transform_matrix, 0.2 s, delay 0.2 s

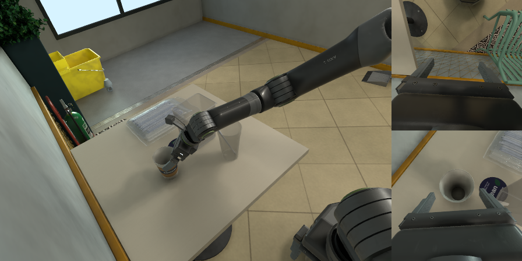R 572 -646 120, 38 -51 -77, -80 -60 0, 110. L 592 -95 267, 0 0 -100, 0 100 0, 110. Camera 789 -114 743, -39 -62 -68, -77 63 -13
right matrix: 0.456 -0.803 0.384 0.572 -0.617 -0.596 -0.514 -0.646 0.641 -0.003 -0.768 0.120; gripper: 0.110
left matrix: -1.000 -0.002 -0.002 0.592 -0.002 1.000 0.001 -0.095 0.002 0.001 -1.000 0.267; gripper: 0.110

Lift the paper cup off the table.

right matrix: 0.457 -0.803 0.382 0.588 -0.619 -0.595 -0.512 -0.671 0.639 -0.002 -0.769 0.082; gripper: 0.088
left matrix: -1.000 -0.002 -0.002 0.592 -0.002 1.000 0.000 -0.096 0.002 0.000 -1.000 0.267
